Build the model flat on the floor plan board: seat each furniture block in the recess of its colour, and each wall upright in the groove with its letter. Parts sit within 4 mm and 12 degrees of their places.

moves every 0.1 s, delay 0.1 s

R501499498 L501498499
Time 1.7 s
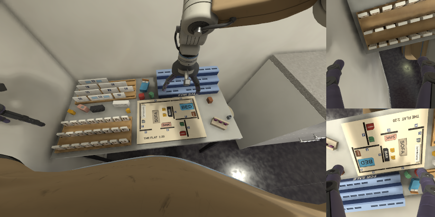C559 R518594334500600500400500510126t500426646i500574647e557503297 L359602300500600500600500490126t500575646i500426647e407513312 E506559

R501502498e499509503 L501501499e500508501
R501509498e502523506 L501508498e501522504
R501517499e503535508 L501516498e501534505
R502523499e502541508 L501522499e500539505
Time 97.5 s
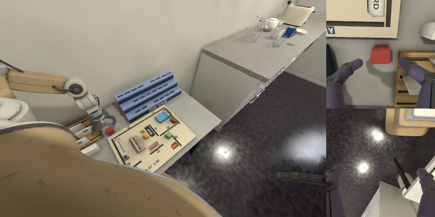C551 R596594258500600500412500548126t500426646i500574647e627507217 L415647336500600500425500434061t500539646i500461647e380542315 E529552

L501513498t500495500i500505500
L501514499i500505500
L501511499t500496500i500505500
L500507499t500496500i500505500
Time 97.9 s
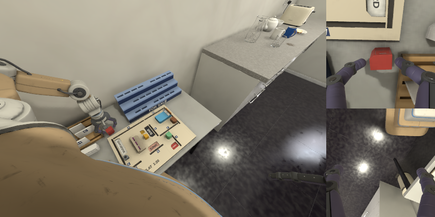C551 R596594258500600500412500548126t500426646i500574647e627507217 L416653336500600500425500434049t500533646i500467647e382544317 E529552

Lt500496500i500505500
Lt500496500i500505500
Lt500496500i500505500
Lt500496500i500505500
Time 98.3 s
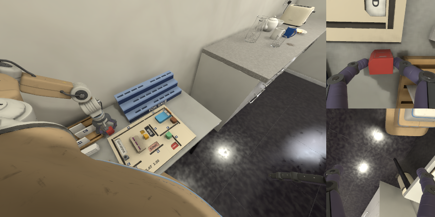C551 R596594258500600500412500548126t500426646i500574647e627507217 L415655336500600500425500434039t500528646i500472647e383545317 E529552

Lt500495499i500508498
Lt500485495i500524491
Lt500474490i500538482
Lt500472488i500540479
Lt500471487i500540479
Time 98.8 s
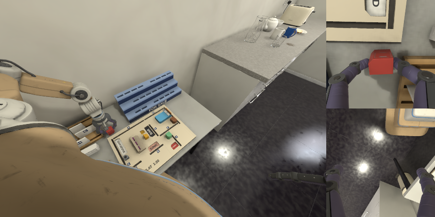C551 R596594258500600500412500548126t500426646i500574647e627507217 L415655336500600500425500434034t500526646i500475646e383545317 E529552

hold
Lt500472488
Li500541479
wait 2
L501499498
L502498498
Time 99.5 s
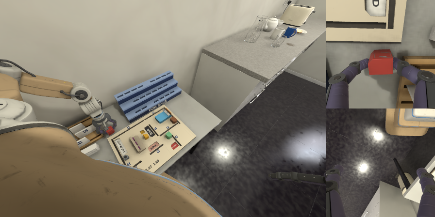C551 R596594258500600500412500548126t500426646i500574647e627507217 L415655336500600500425500434033t500525645i500475646e383545317 E529552

hold
hold
hold
L500492499
L500483499
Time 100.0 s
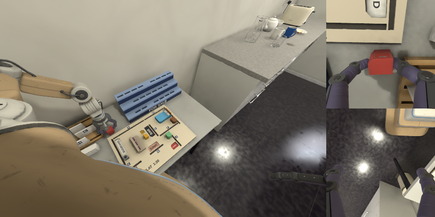C551 R596594258500600500412500548126t500426646i500574647e627507217 L416655336500600500425500434033t500525645i500475646e383545318 E529552

L501470499500501500500
L503462498500503500500
L508465496500507500500
L515473496500514500500
